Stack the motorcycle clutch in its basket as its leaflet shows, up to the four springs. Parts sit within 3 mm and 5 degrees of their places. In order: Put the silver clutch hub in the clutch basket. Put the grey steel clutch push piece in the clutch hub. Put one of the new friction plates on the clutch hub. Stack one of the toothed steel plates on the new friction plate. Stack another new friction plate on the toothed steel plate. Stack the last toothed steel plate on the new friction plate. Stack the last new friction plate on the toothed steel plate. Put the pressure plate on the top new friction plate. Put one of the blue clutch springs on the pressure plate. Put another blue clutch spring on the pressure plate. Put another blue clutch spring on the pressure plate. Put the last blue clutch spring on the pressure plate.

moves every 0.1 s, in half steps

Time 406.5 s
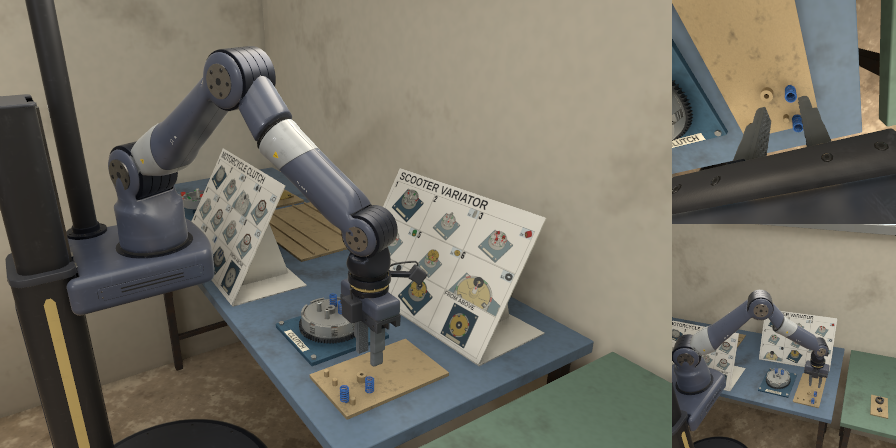C522 R513644450500600501550501414033e460529488

R504532486
R501520498
hold
R499502502
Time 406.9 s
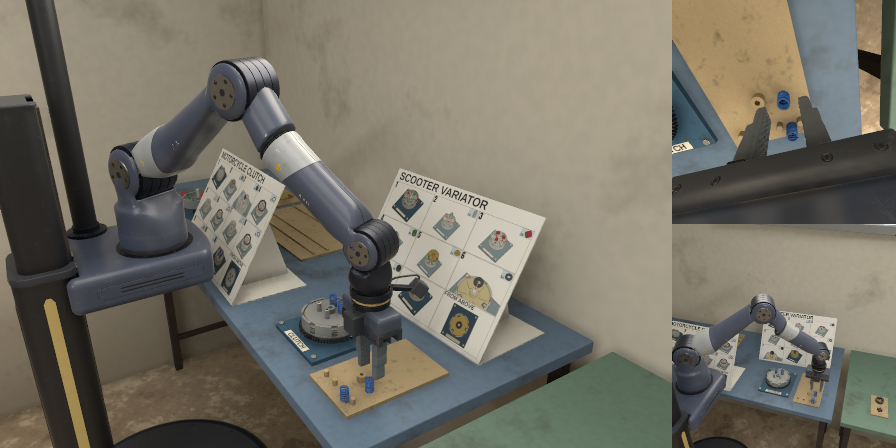C522 R513648449500600500550500414033e462533486

hold
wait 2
R497512501499502502500
R497526501
R497528501
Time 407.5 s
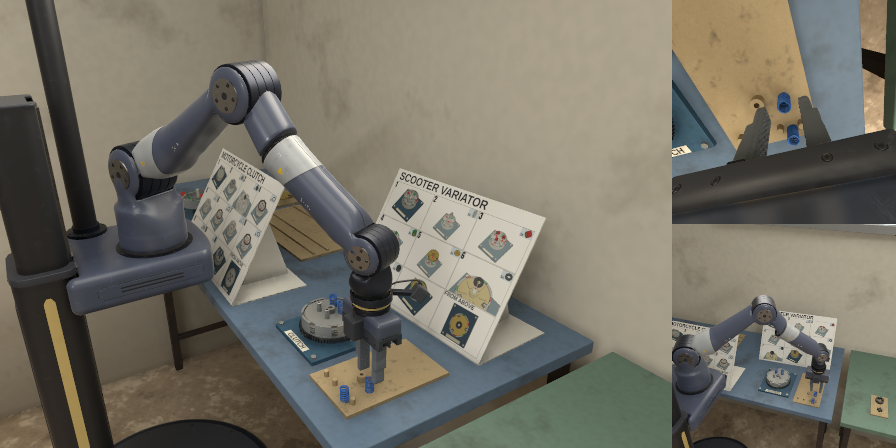C522 R513651449499600500550500413033e463535486

R496524502
R497516501
R499508502
hold
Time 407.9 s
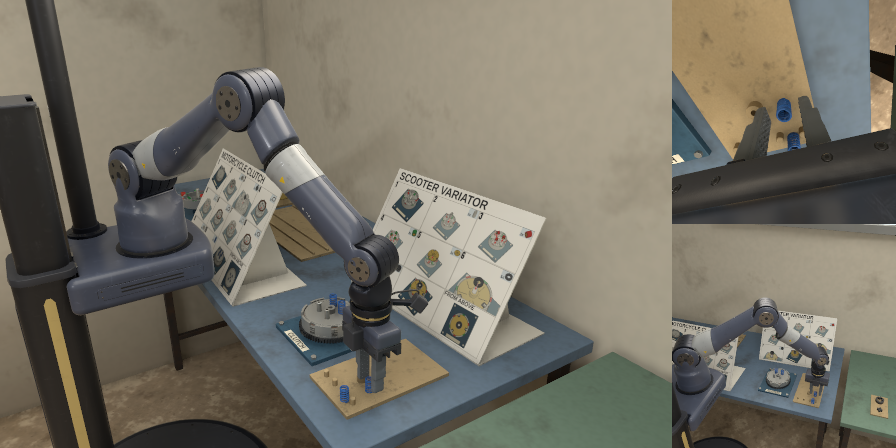C522 R513654449499600500550500413033e464537485

hold
R499500502500500500475
hold
hold
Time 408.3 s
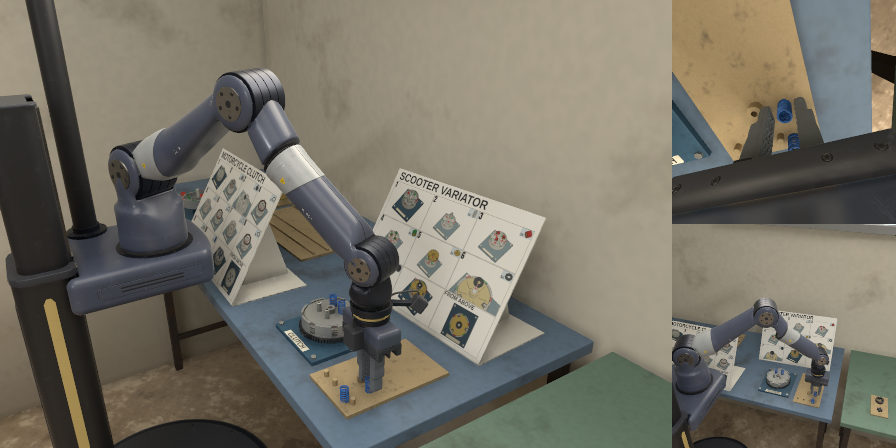C522 R513655449499600500550500413020e464538485

hold
hold
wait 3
R497482501
R497464501
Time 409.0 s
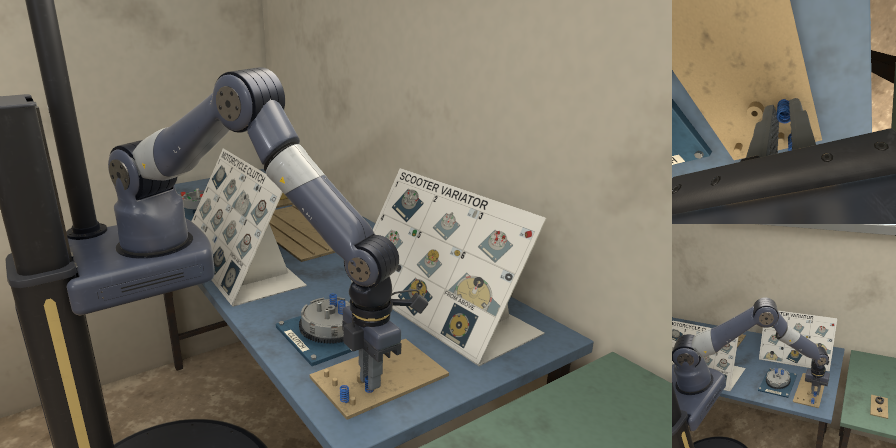C522 R513654449499600500550500413015e464537485

R498438503
R496422511
R485420538
R472430563
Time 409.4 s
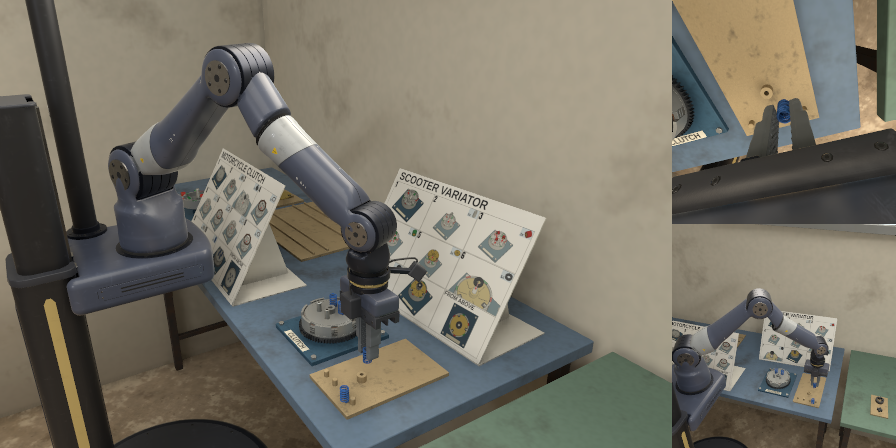C522 R511639453500600500550500413015e459526490

R463454583
R459474597
R457486600
R458488598501500498500
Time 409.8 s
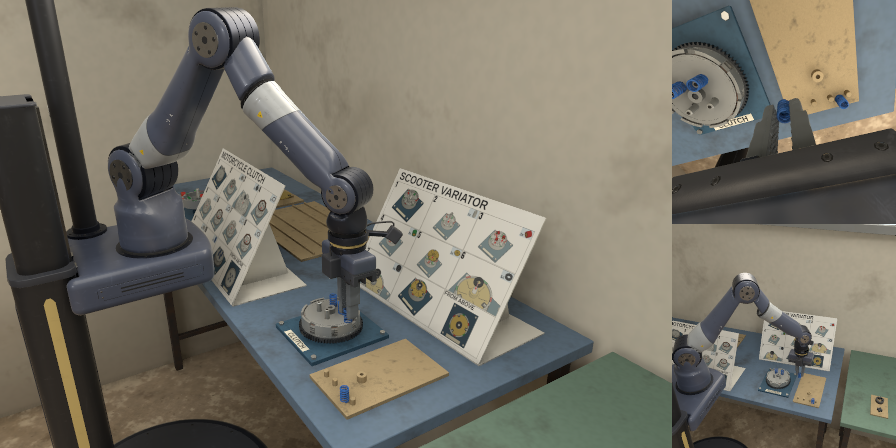C522 R503632472500600500550500413015e452513502

R459488594
R462492589
R471512569
R480530546
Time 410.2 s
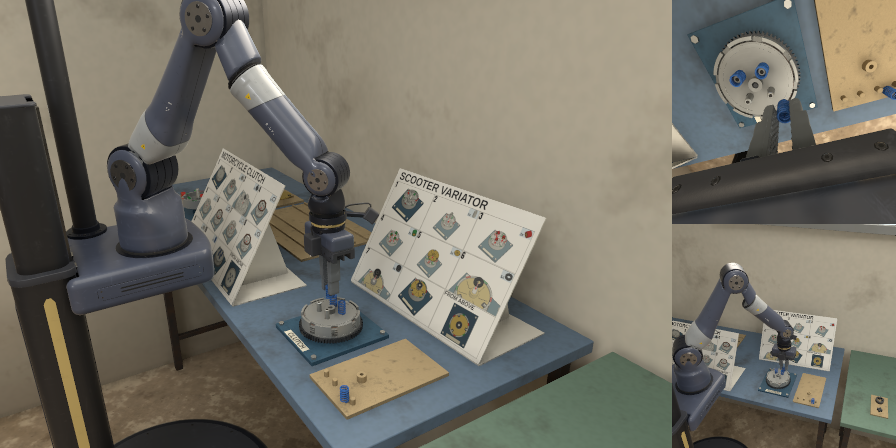C522 R495631491500600499550499413015e448506511

R489534523
R495526509
R499516502500498500500
R500508500
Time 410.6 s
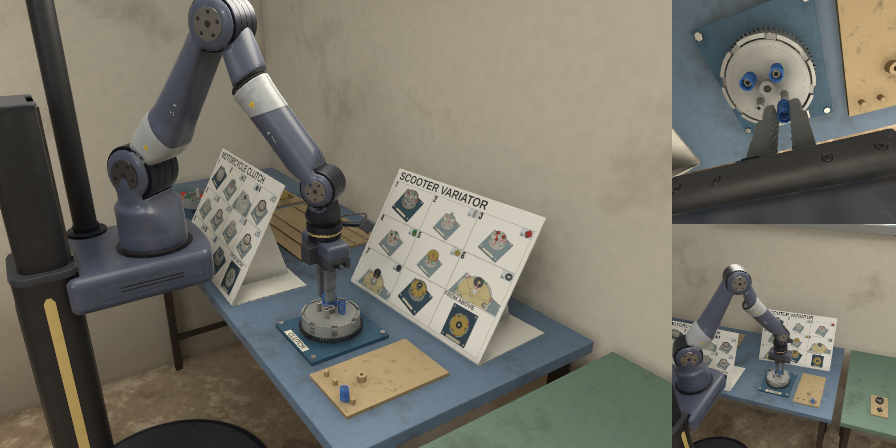C522 R494637494500600500550500413015e451508511

R500504500
hold
hold
R498500499
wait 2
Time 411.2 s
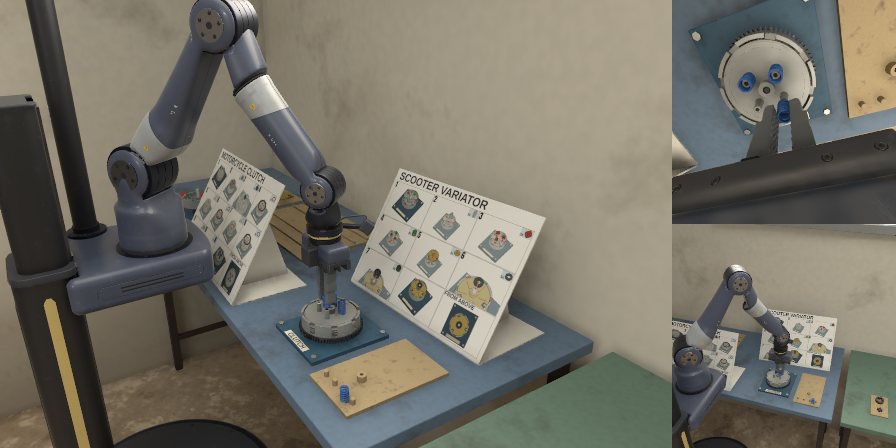C522 R494638494500600500550500414015e452509511

hold
R500502500
R500506500502500501500
R500510500
R499510502
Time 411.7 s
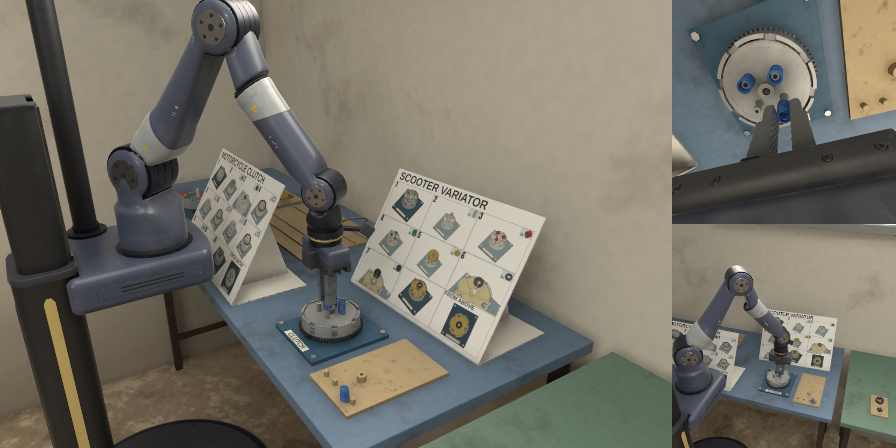C522 R494640494500600501550501414015e453510510

R499510502
R500510500
R500508500
R500508500
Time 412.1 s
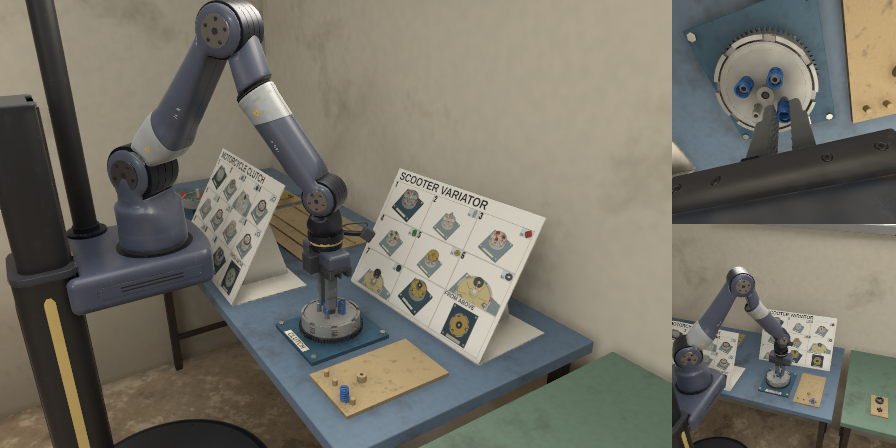C522 R494642494500600501550501414015e454511510

R499510502
R497510501
R497508501
R500506500
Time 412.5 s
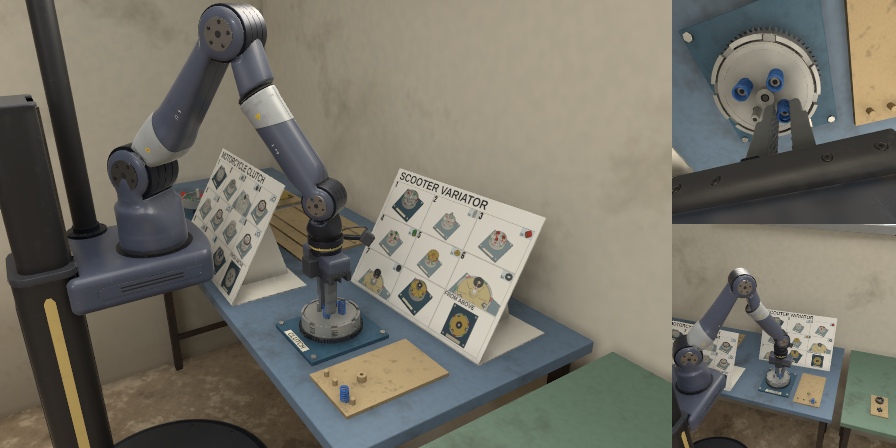C522 R494644494500600501550501414015e456512509

hold
hold
hold
R497500501500500500510
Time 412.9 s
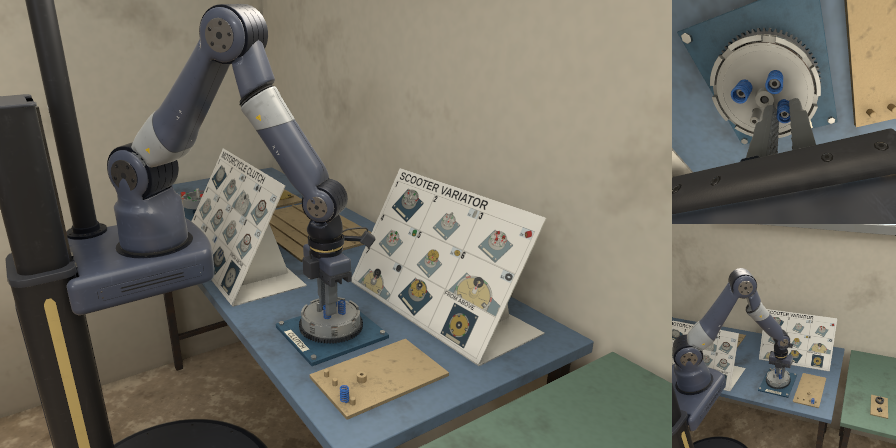C522 R494644494500600501550501414015e456512509

R497500501500500500508
hold
hold
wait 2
R500486500
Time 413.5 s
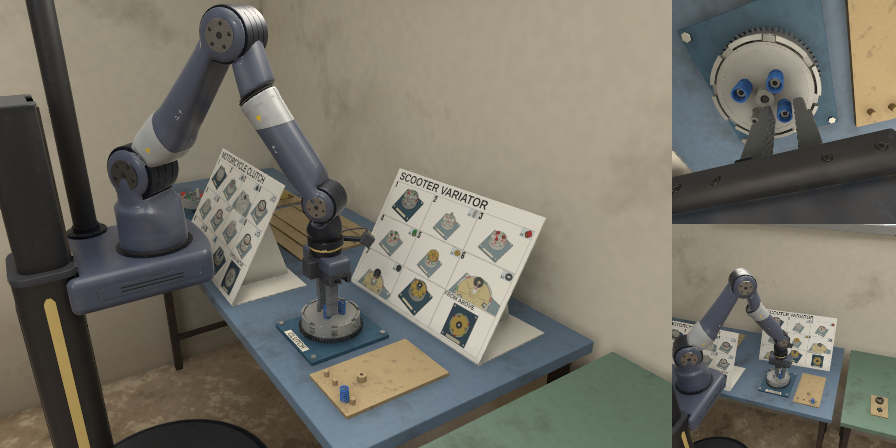C522 R494645494500600501550501414023e456512509

R499470497
R501454487
R503448472
R508466447
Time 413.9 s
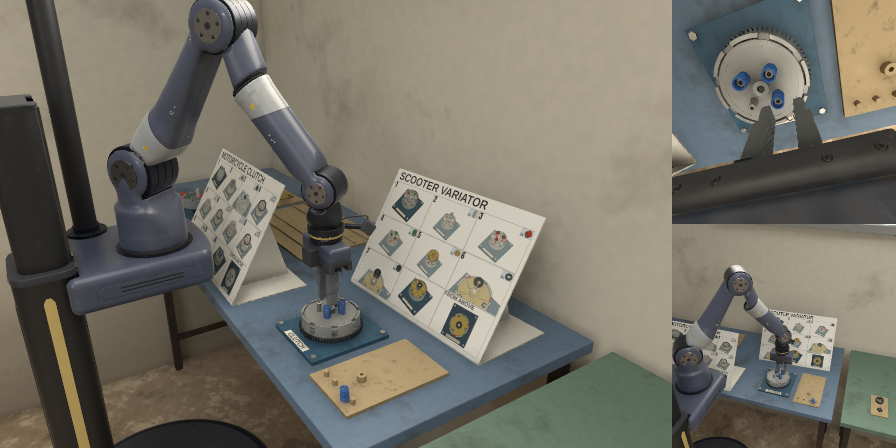C522 R495636491500600501550501414023e451508510

R511490425500502500511
R513506410
R515510404
R514510401
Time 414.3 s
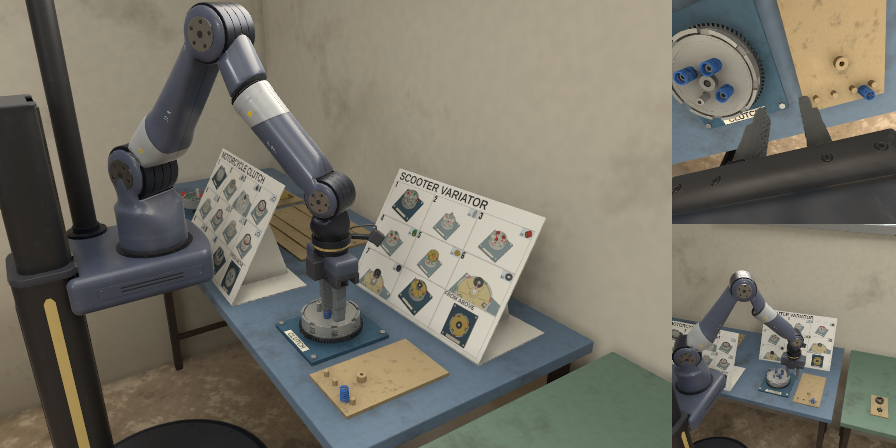C522 R498636472500600501550501413034e451513500

R514510401
R514510401
R514514406
R511530425
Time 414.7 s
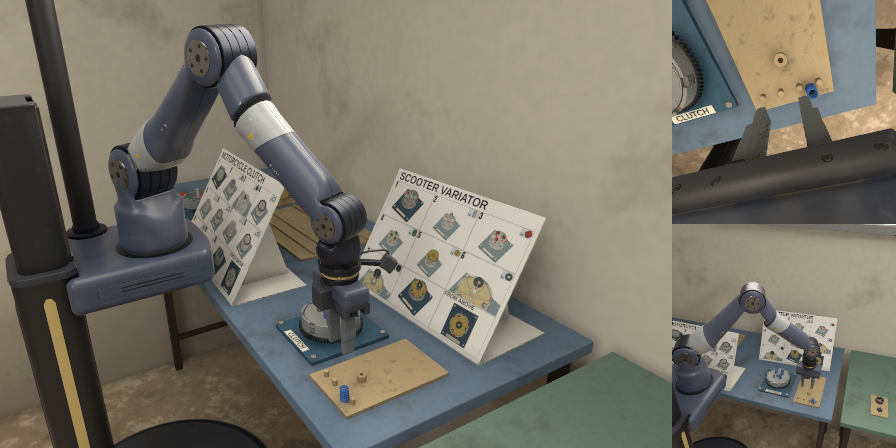C522 R501638451500600501550501413034e453521488

R507544448
R505540473
R501526491
R500516500
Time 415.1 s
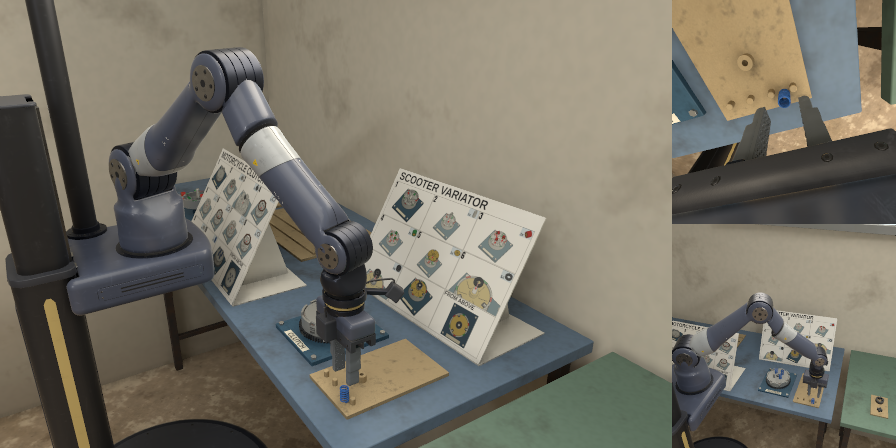C522 R502646443500600501550501413034e456529482

R499508502498500499500
hold
hold
hold
hold
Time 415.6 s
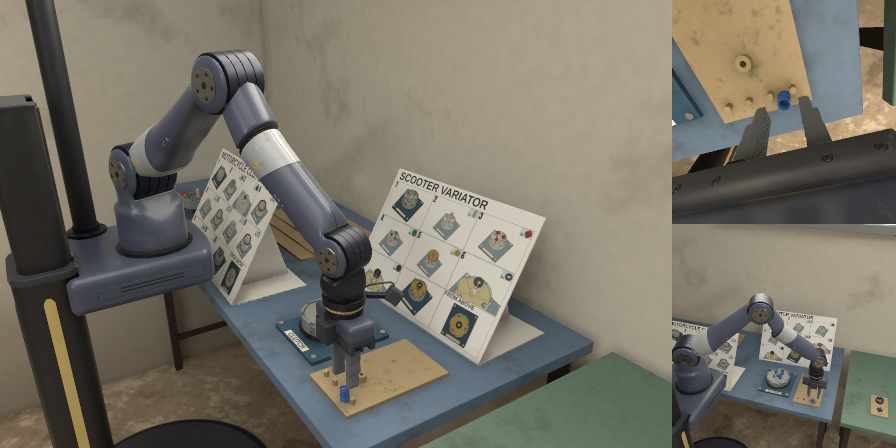C522 R502648443500600500550500413034e456530482

R499512502
R497526501
R497530501
R499524502498498499500
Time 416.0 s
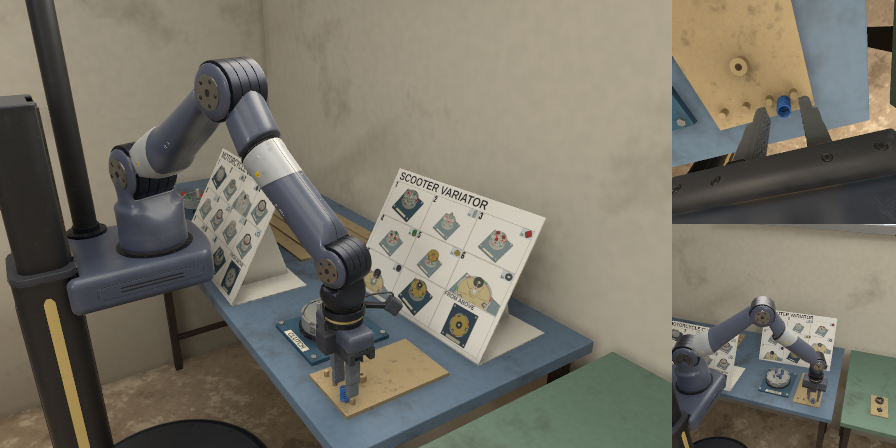C522 R502653443500600500550500413034e458533481

R499516502
R499508502
hold
hold
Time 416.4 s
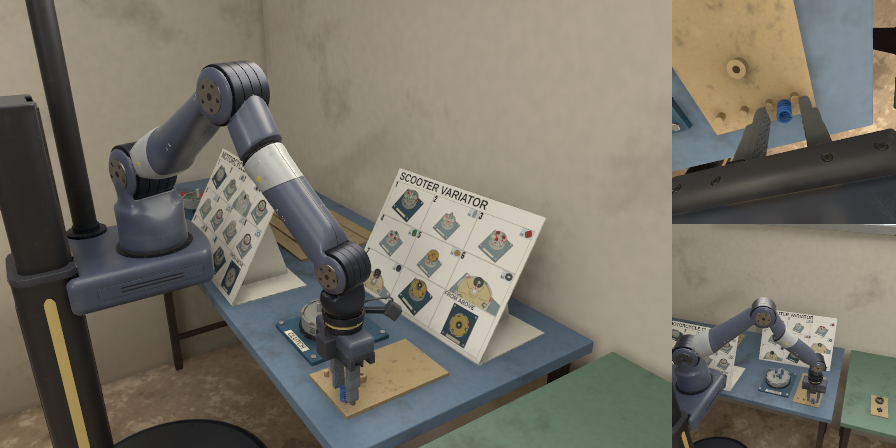C522 R502655443500600500550500414034e458534481

R499498502500500500475
hold
hold
hold
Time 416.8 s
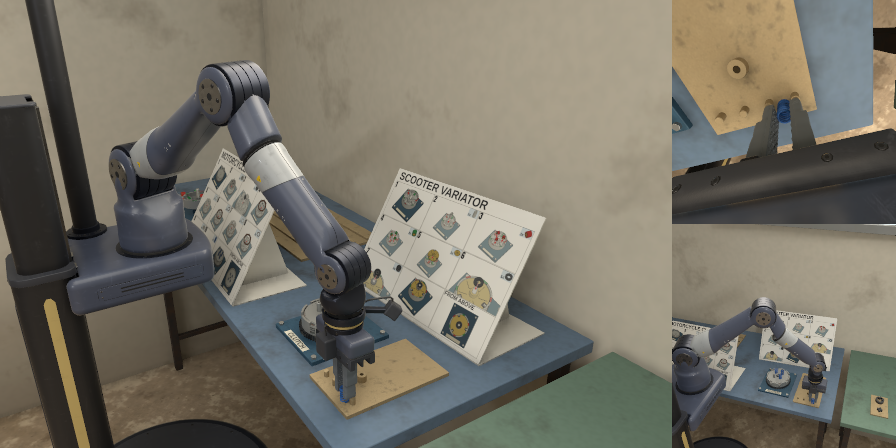C522 R502655443500600500550500414015e458534481

hold
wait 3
R497484501
R499466502
R498440503
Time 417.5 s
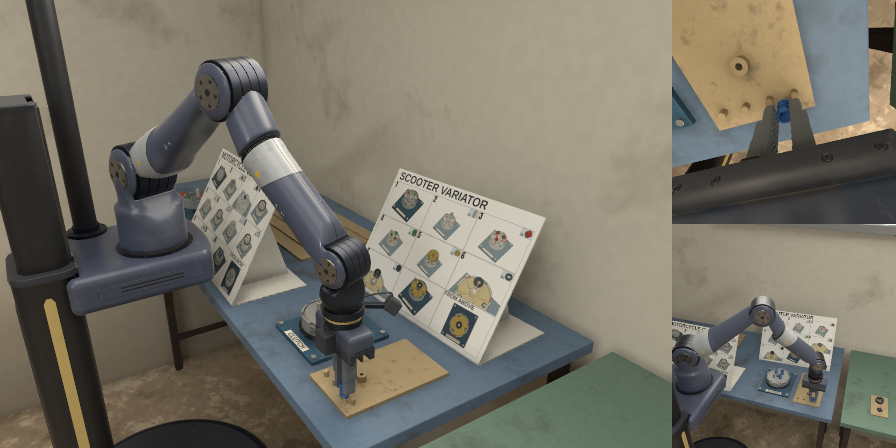C522 R502651443500600500550499414015e457532482

R497424512
R492422537
R485430565
R480454588
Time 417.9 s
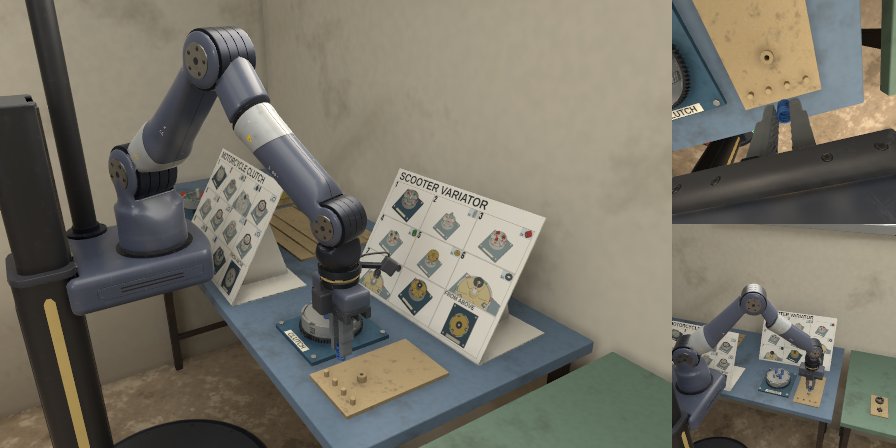C522 R500635451501600499550499414015e452519490

R478476601
R477488605501502503500
R477490605
R477490605502500501500
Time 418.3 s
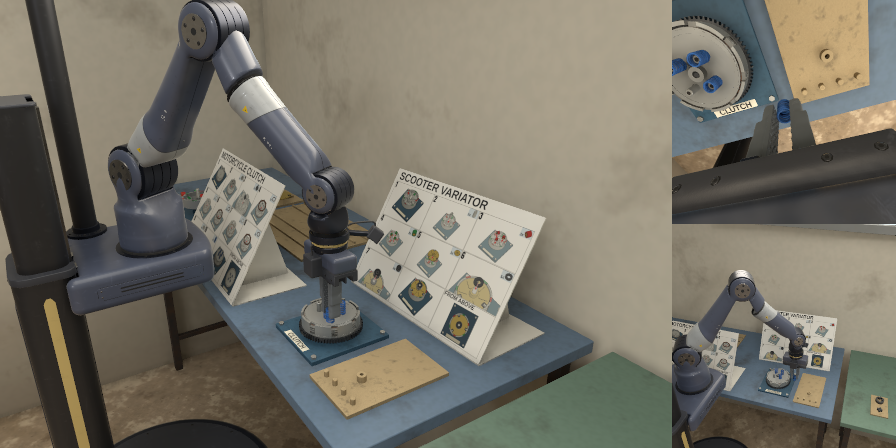C522 R496632473499600499550499413015e449509502

R477490602
R479492599
R481496591
R484514570
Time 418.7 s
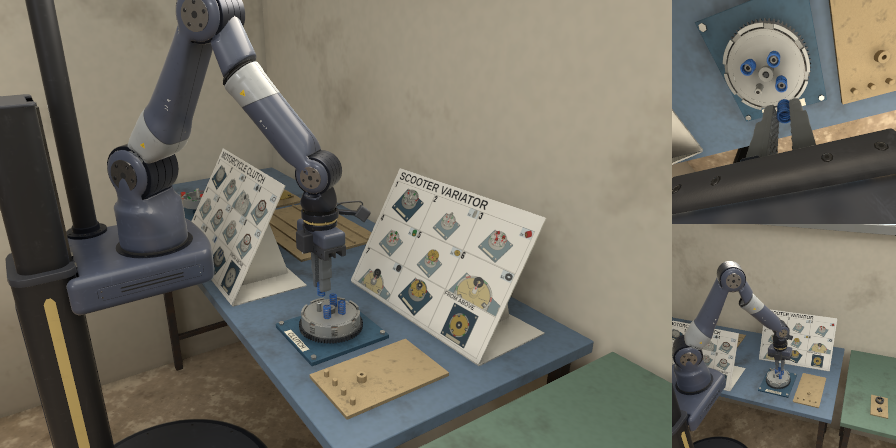C522 R491630495499600499550500413015e446504513

R489530547
R494534522
R498524508
R499516502
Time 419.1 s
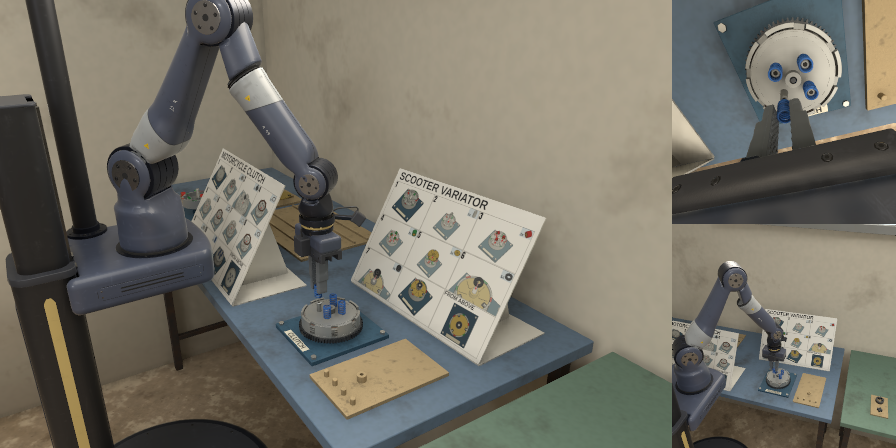C522 R490637501499600500550500413015e450506515

R500508500
R498504499
R498502499
hold
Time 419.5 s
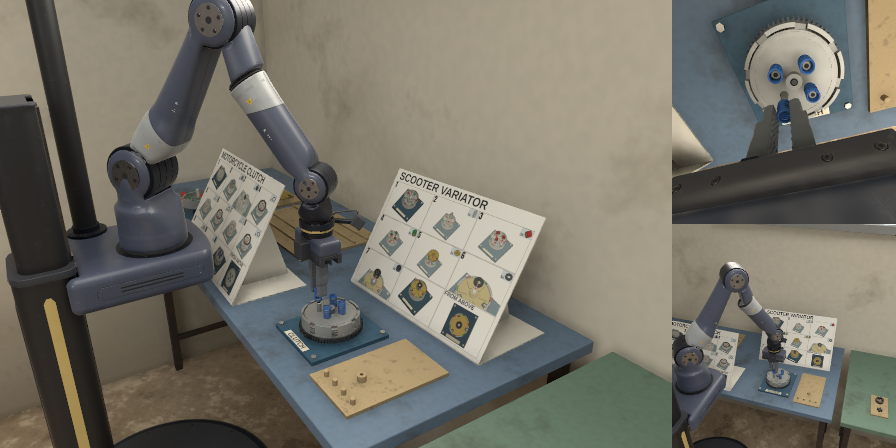C522 R490638501499600500550500413015e451506515

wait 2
R500502500
R500506500
R500510500
R500510500
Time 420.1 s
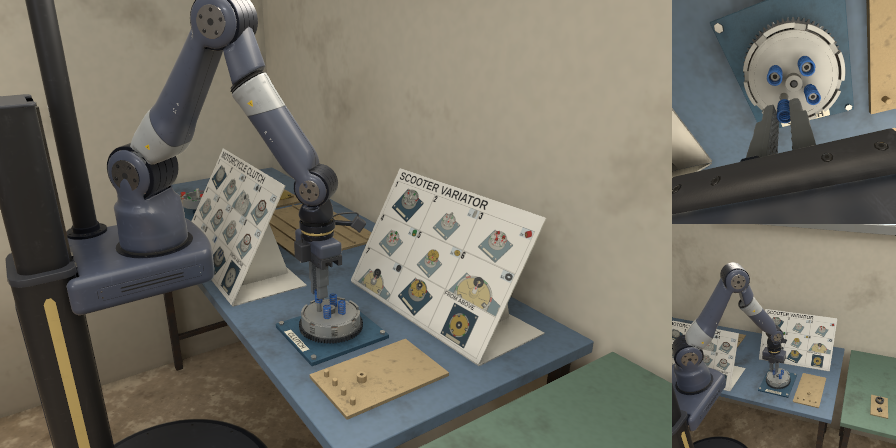C522 R490640501499600500550500413015e452507514

R500510500
R499508502
R499508502
R498510499
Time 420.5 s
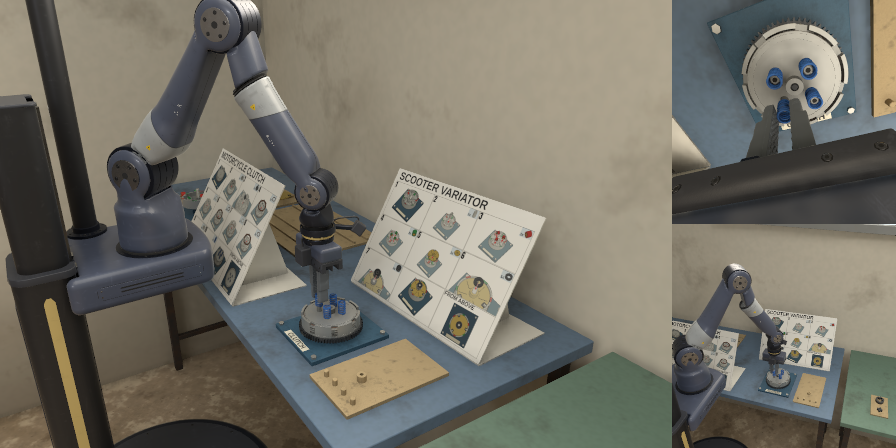C522 R490642501499600500550500413015e453509514

R498510499
R500510500
R499508502
R497506501
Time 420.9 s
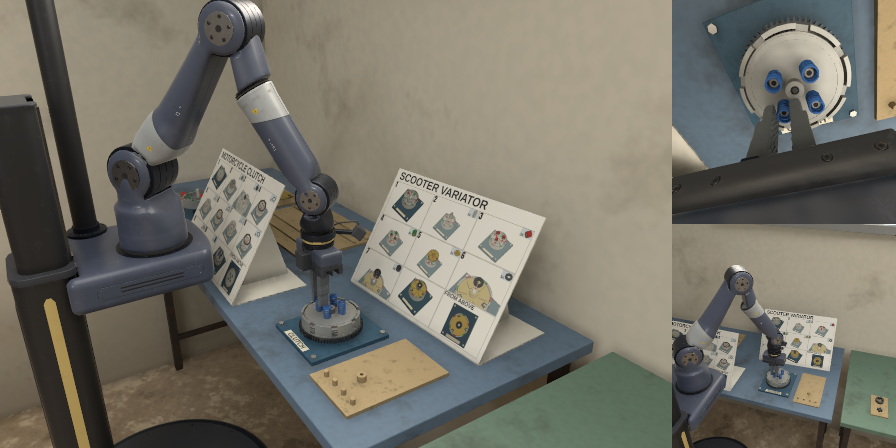C522 R490644501499600500550500413015e455510513

hold
hold
R500500500
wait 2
R500500500501500498510
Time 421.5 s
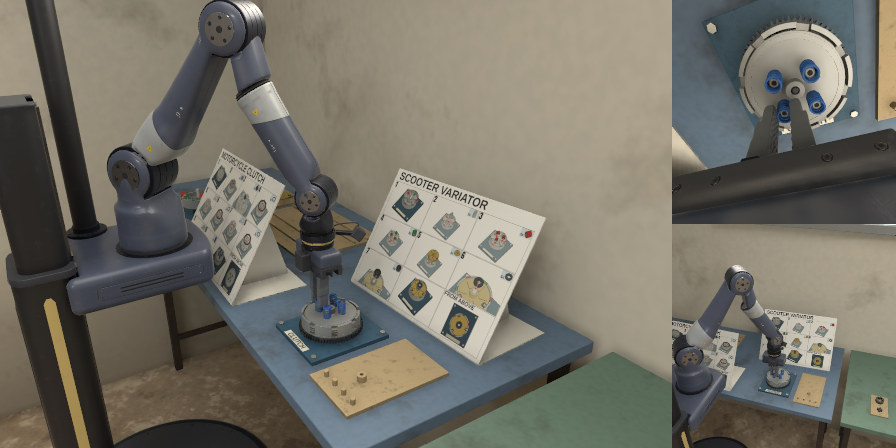C522 R490644501499600500550500413015e455510513

R500500500501500498508
R500500500500500500500
hold
hold
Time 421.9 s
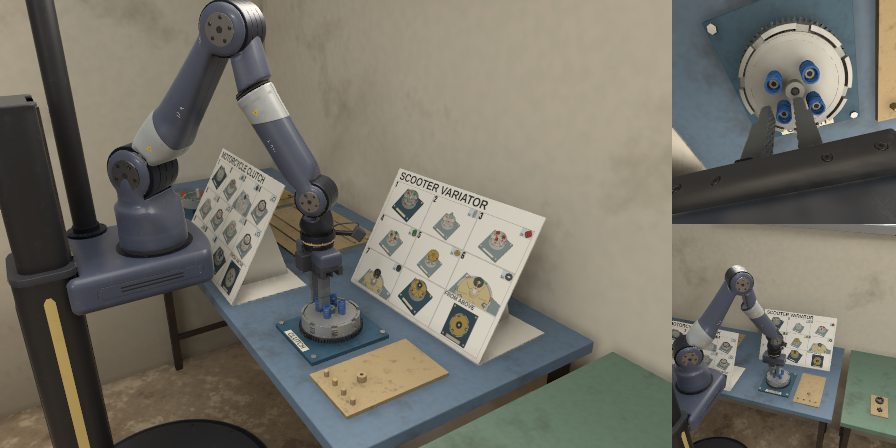C522 R490644501500600500550500413023e455510513

hold
R497484501
R497464501500500500540
R493440496500500500540
R490420494500500500540
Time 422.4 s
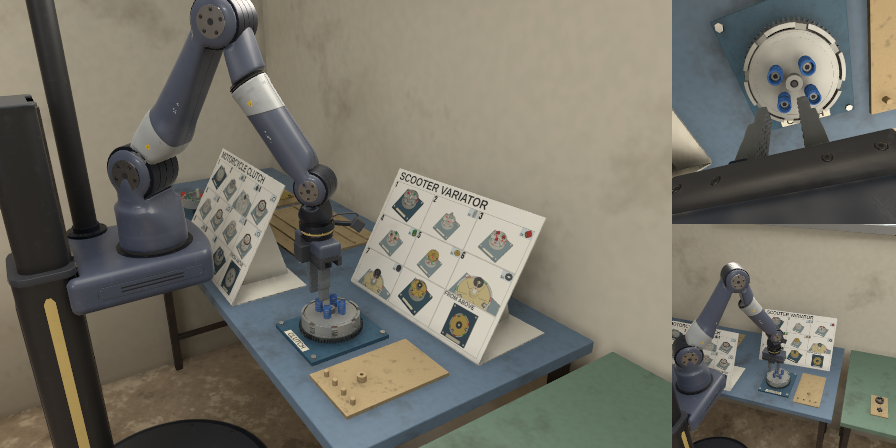C522 R490637501500600500550500413035e450506515

R484412491500500500540
R483416490500500500535
R486436492
R490458494
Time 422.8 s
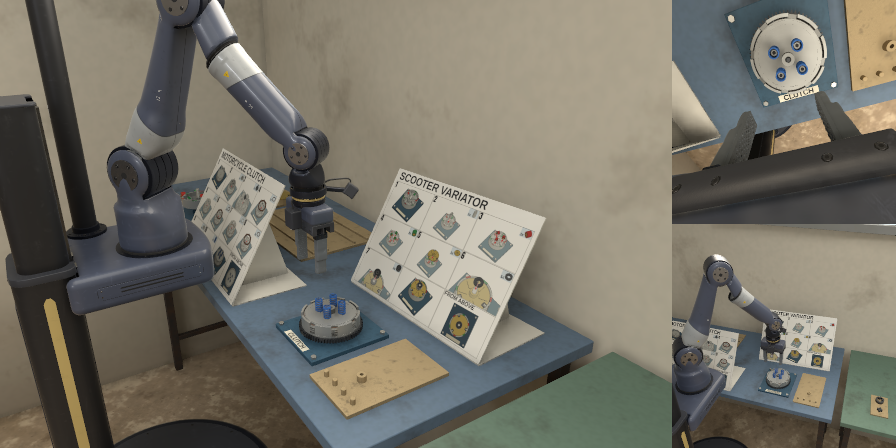C522 R486620499500600500550500413071e435497518

R495480497
R498490499
hold
hold
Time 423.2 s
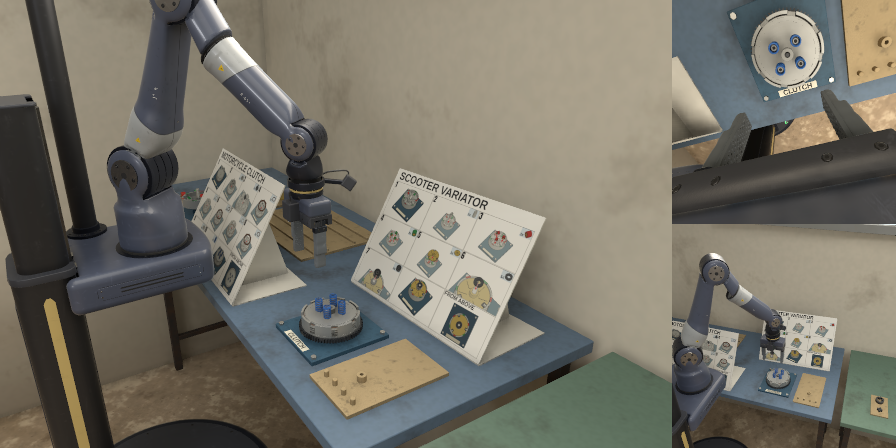C522 R486617498500600500550500413079e433496519

hold
hold
hold
hold
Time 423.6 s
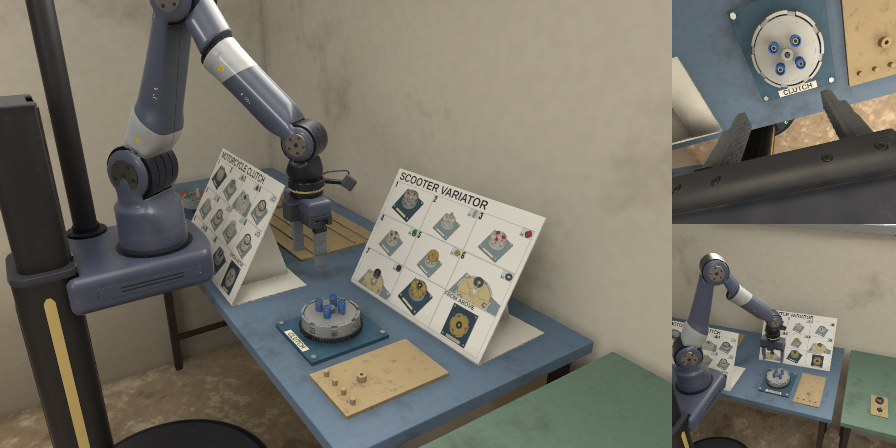C522 R486617498500600500550500413079e433496519

hold
hold
hold
hold
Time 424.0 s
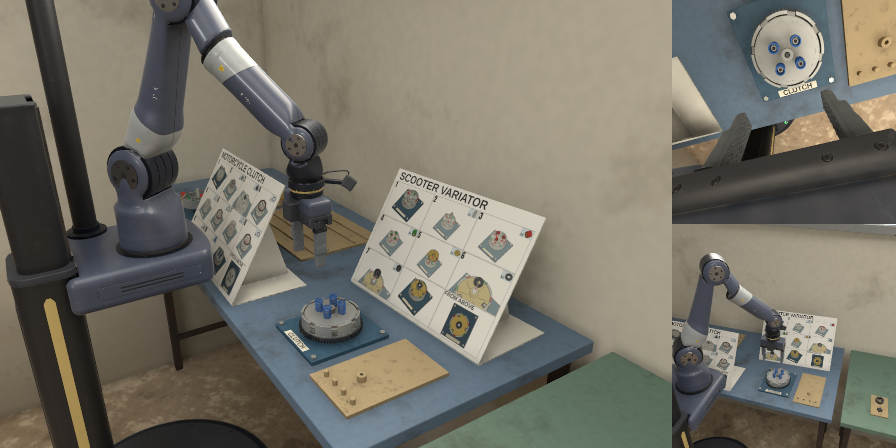C522 R486617498500600500550500413079e433496519

done
